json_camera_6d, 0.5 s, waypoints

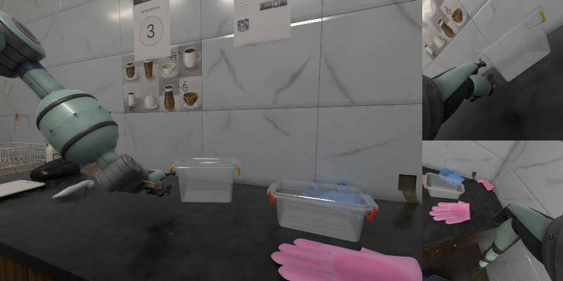R 131 -42 68, 1 100 9, 93 -4 38, 96, tips 15 -12 123, 21 106 124, 4 106 125, -13 107 122. L -146 178 595, 8 86 51, -13 52 -85, 0, tips 33 -78 95, 27 -143 97, 5 -41 64, -10 -38 59. Camera 1117, -1 -100 -9
{"right": {"position": [0.131, -0.042, 0.068], "rotation": [-0.378, -0.081, 0.922, 0.926, -0.042, 0.376], "gripper": 0.096, "thumb": [0.015, -0.012, 0.123], "index": [0.021, 0.106, 0.124], "middle": [0.004, 0.106, 0.125], "ring": [-0.013, 0.107, 0.122]}, "left": {"position": [-0.146, 0.178, 0.595], "rotation": [0.988, 0.004, -0.153, -0.133, 0.517, -0.845], "gripper": 0.000, "thumb": [0.033, -0.078, 0.095], "index": [0.027, -0.143, 0.097], "middle": [0.005, -0.041, 0.064], "ring": [-0.010, -0.038, 0.059]}}

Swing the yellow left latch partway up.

{"right": {"position": [0.131, -0.042, 0.068], "rotation": [-0.379, -0.082, 0.922, 0.926, -0.042, 0.376], "gripper": 0.096, "thumb": [0.015, -0.012, 0.123], "index": [0.021, 0.106, 0.124], "middle": [0.004, 0.106, 0.125], "ring": [-0.013, 0.107, 0.122]}, "left": {"position": [-0.160, 0.167, 0.594], "rotation": [0.988, 0.004, -0.152, -0.133, 0.518, -0.845], "gripper": 0.000, "thumb": [0.033, -0.078, 0.095], "index": [0.027, -0.144, 0.097], "middle": [0.005, -0.041, 0.064], "ring": [-0.010, -0.038, 0.059]}}
